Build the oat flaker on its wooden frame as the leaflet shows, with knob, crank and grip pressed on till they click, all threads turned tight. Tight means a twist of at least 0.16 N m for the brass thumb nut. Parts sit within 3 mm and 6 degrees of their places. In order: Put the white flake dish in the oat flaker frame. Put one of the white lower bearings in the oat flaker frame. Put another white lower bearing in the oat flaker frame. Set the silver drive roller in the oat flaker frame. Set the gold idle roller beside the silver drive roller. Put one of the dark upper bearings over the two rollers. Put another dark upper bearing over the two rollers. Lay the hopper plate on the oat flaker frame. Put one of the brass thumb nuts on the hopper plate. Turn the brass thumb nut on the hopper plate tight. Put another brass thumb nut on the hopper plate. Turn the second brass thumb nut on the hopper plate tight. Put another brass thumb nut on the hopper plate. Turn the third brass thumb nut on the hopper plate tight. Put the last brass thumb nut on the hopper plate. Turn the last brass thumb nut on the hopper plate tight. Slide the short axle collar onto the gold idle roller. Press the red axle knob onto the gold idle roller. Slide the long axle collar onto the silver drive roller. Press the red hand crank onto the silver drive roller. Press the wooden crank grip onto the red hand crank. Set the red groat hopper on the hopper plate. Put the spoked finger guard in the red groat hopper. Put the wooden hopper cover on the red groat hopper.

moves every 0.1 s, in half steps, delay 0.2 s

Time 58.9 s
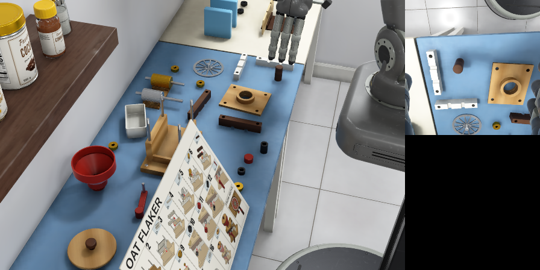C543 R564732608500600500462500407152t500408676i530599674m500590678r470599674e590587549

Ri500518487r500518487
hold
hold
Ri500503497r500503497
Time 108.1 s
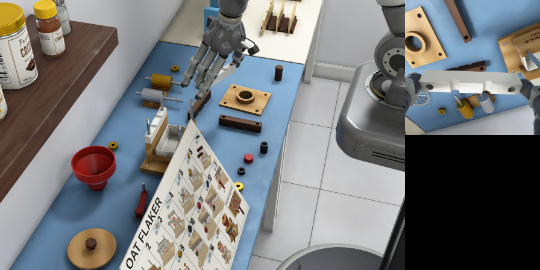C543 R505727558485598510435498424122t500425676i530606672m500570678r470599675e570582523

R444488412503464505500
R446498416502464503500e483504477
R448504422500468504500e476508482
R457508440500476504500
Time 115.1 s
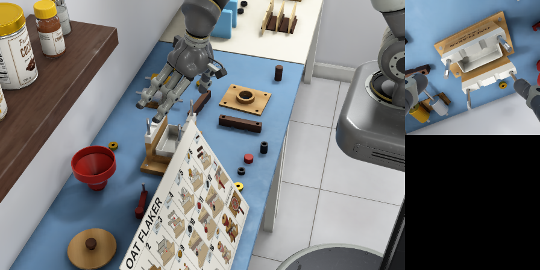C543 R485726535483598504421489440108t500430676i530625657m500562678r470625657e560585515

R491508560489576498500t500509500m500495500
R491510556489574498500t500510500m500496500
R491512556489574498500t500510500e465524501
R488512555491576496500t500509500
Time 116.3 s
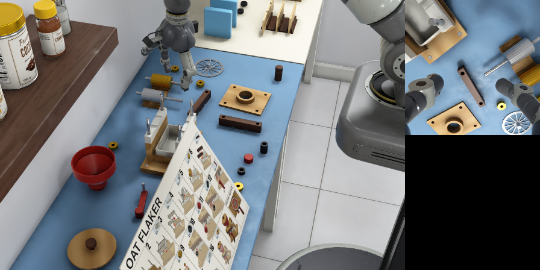C543 R477735570494600501458497591070t500451676i530623658m500544678r470624657e537605519

R477520531496574498500i500505496
R476520530497574499500
R475520528497576499500
R474522526497576499500i500501499
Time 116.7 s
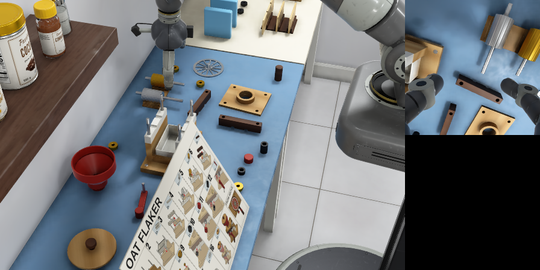C543 R472739578497600499515501599075t500450676i530623658m500548678r470625657e528615518

R472522523499576498500
R470522524499576498500
R470522524499576498500
R472522523500576500500
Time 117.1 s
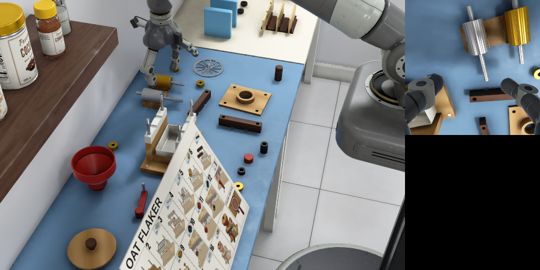C543 R466744583498600499568502573075t500450676i530625657m500548678r470625657e521628518

R474522519502576499500
R478522514501576497500
R482522509501574497500
R488522508502568499500
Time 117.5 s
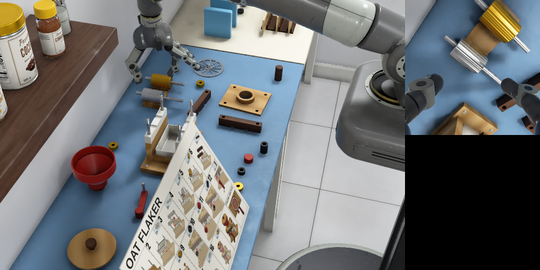C543 R460749588500600499597501522075t500450676i530625657m500548678r470625657e516641518

R494516506500554500500
R498510504500538500500
R501506502500518500500
hold
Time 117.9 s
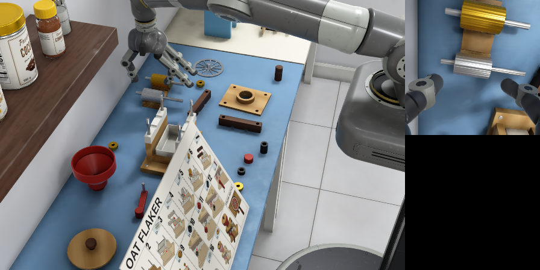C543 R458753590501600499597499476075t500450676i530625657m500548678r470625657e515648518

R500500500
R500500500500500500500
hold
R501502502
R503516501502498499500
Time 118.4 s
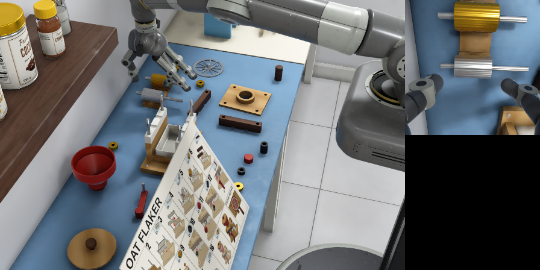C543 R458753589501600499596499471075t500450676i530625657m500548678r470625657e514648518

R503532501502496499500
R502536499
R501530502
R500524500
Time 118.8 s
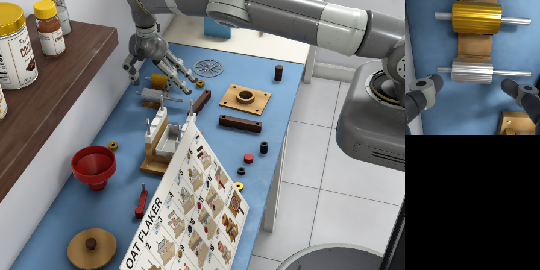C543 R458760590502600500596498473075t500450676i530625657m500548678r470625657e514651519

R500520500
R499512498
hold
hold
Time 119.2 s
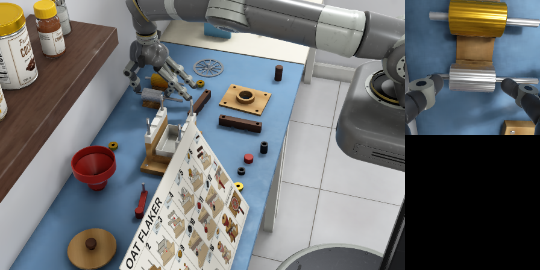C543 R458763590502600500596498472075t500450676i530625657m500548678r470625657e514654519

hold
Rt500504500m500496500
Rt500505500m500495500
Rt500501500m500495500
Rm500495500
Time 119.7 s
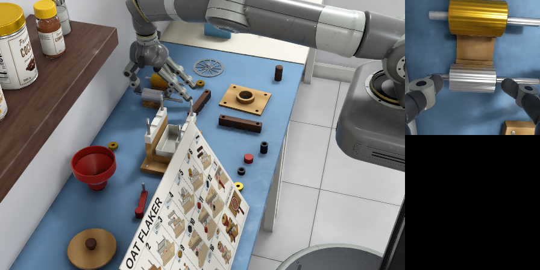C543 R458763590502600500596499472074t500450676i530625657m500547678r470625657e514654519

Rt500499500m500495500
Rm500495500
Rm500495500
Rt500504499i500499501m500495499
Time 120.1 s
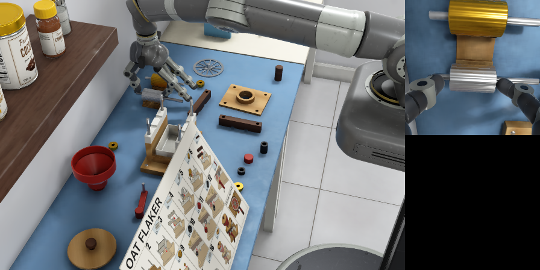C543 R458763590501600500596499472067t500450676i530625657m500541678r470625657e514654519

Rt500507499i500496503m500491498r500496504
Rt500508499i500495505m500489498r500493506
Rt500508499i500494505m500488498r500493506
Rt500509499i500492506m500487498
Rt500509499m500486497r500495504
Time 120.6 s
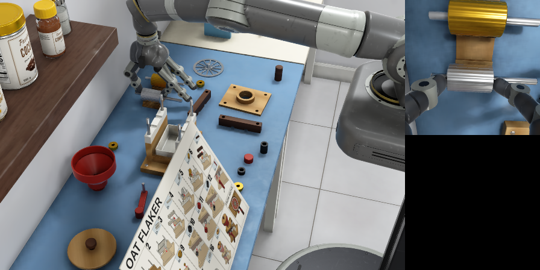C543 R458763590501600500596499472058t500455675i530621660m500536677r470620661e514654519

Rt500510499i500494504m500484497r500495504
Rt500511499i500494504m500483496
Ri500494504m500482496r500497502
Rt500512498i500494504m500480495
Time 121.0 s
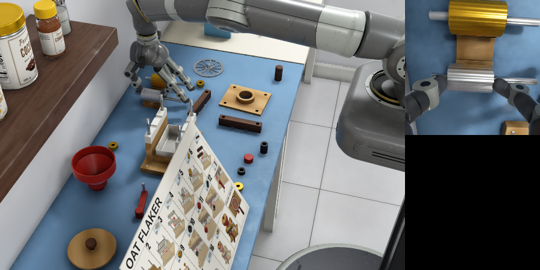C543 R458763590501600500596499472057t500456675i530613666m500536678r470614666e514654519

R501498502
R500474500t500514498i500496502m500478495r500497502
R499448498i500496502m500477494r500496503
R499428487t500515497i500496502m500476493r500495503e504458476
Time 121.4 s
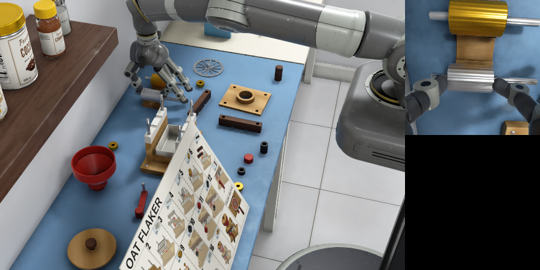C543 R458763590501600500596499472056t500456676i530607670m500536678r470612667e514652519

R501422468e504450462
R498422444500498500500t500517496i500497502m500474492e506442446
R496424424498498501500t500518497i500496502m500473492r500496502
R497426414t500519496i500496502m500472491r500495503
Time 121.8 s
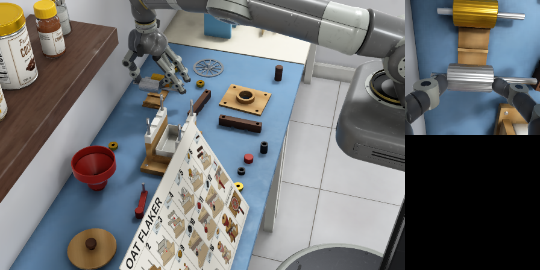C543 R458746583501600500596499473056t500456676i530602673m500535678r470606671e515641510

R499426413498500501500i500496502m500471490r500494503
R500430415498500501500t500520496i500496502m500470490r500495503
R502432413498500501500
R508442409497500502500r500496502
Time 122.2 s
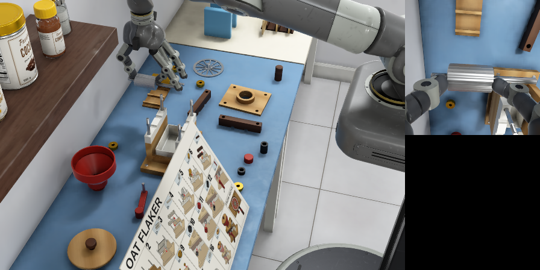C543 R457732567499600499596501473056t500456676i530598675m500535678r470601674e520627495

R519458407
R532482416497500499500
R543504430498500497500
R556528450498500494500i500499501r500498500
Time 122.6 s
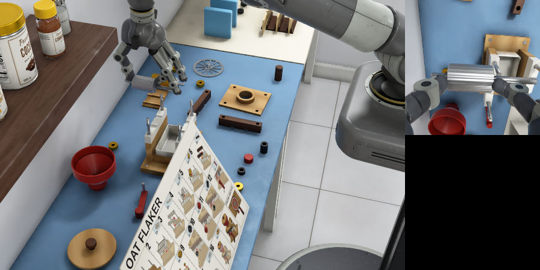C543 R460722547497600498596503473056t500457676i530596676m500535678r470597676e528616480

R564540466501500494500
R557536485504500495500
R541524497
R521512503501500497500
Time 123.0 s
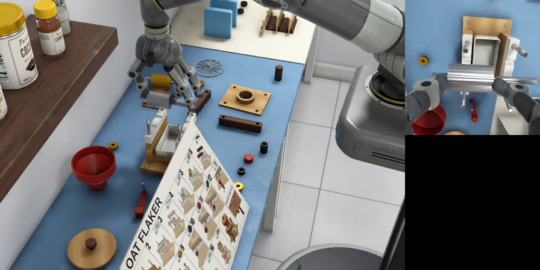C543 R473729537499600498596500473056t500457676i530595676m500535678r470594676e532613472

R507502503
hold
hold
R504518500
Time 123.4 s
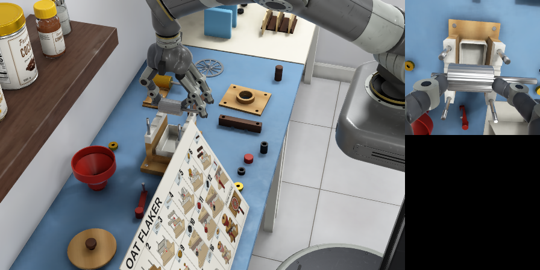C543 R477731537501600499596499473056t500457676i530595677m500535678r470594676e532613472

R506538498502500499500
R504540500
R502530499
R503522501
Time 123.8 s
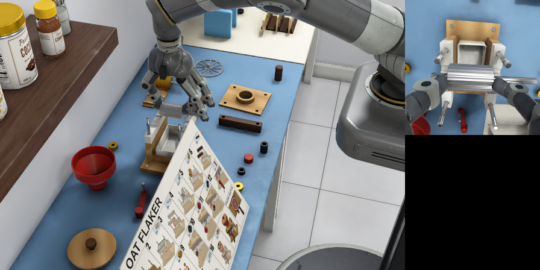C543 R477737537501600500596499473056t500457676i530595677m500535678r470595676e530617472

R504518500
R502510499
hold
hold
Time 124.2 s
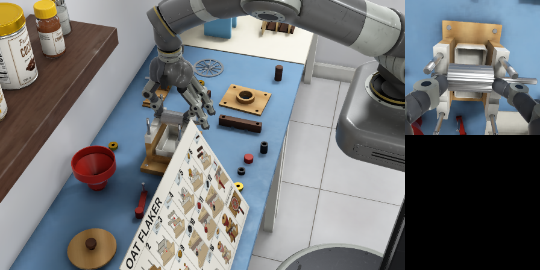C543 R478742537501600500596499473056t500457676i530595677m500536678r470595676e528619472

R502500499t500515497m500477493
Rt500505499m500492498
R500498500t500499500m500501500
R500498500t500498500m500502500
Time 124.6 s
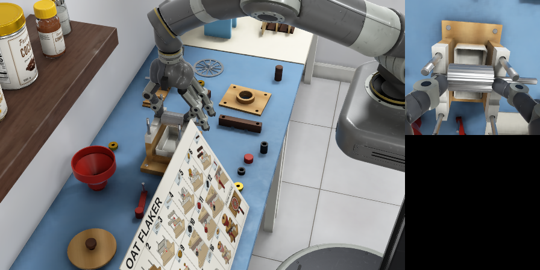C543 R478742537501600500596499473057t500456676i530595677m500536678r470595676e528619472

Rt500497500m500503500
Rt500496500m500503500
Rt500491500i500514492m500511500r500514493
Rt500494500i500517491m500509500r500520489
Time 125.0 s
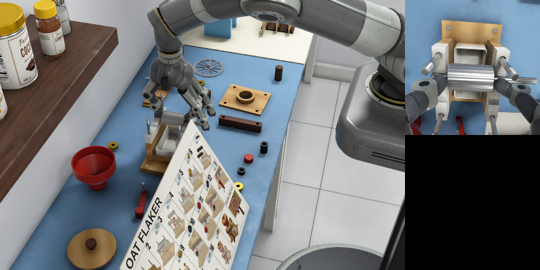C543 R478742537501600500596499473063t500453676i530595677m500539678r470595676e528619472

Rt500498500i500517490
Ri500514490r500515490
Ri500511491r500512491
Ri500511490
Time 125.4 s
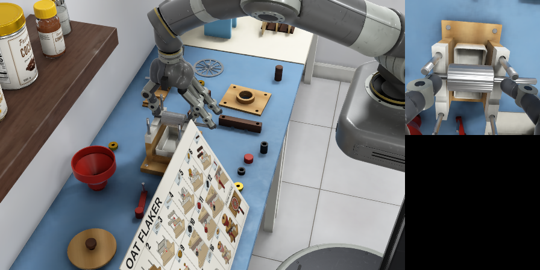C543 R478742537501600500596499473076t500448676i530613666m500548678r470616664e528619472

Rr500504496
Ri500505496r500502498
Ri500503497
Rr500501499
